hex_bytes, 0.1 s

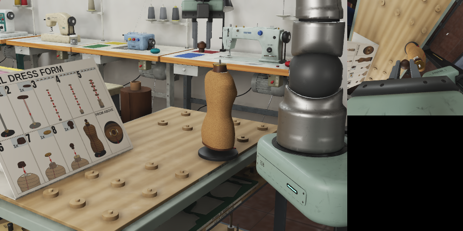R 77 165 1305, 0 100 4, 100 0 0, 24. Base. Camera 492, 0 27 96, 100 1 0

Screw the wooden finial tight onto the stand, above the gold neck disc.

78989B8167FB7E375FD9C800800800
